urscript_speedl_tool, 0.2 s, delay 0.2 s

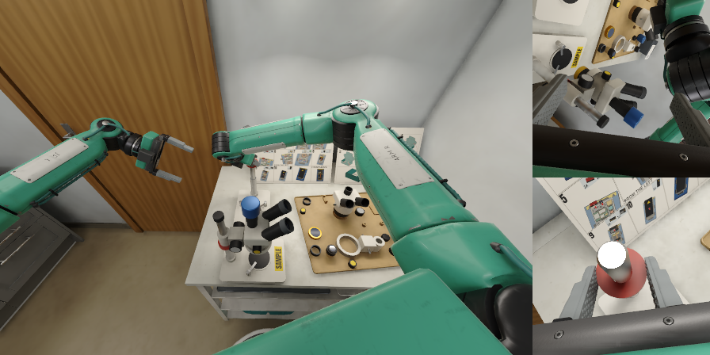R -61 462 598, 35 74 57, 86 -1 -52, 49. L -269 360 449, 86 50 -3, 49 -83 25, 110. Base. Camera 687, 0 68 73, 100 0 0

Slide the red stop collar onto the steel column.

speedl(in_tool([-0.090, 0.000, 0.101, 0.00, 0.00, 0.00]), a=5) # right
rq_move(164) # right
speedl(in_tool([0.000, 0.000, 0.000, 0.00, 0.00, 0.00]), a=5) # left
rq_move(0) # left
set_base([0.000, 0.000, 0.00])
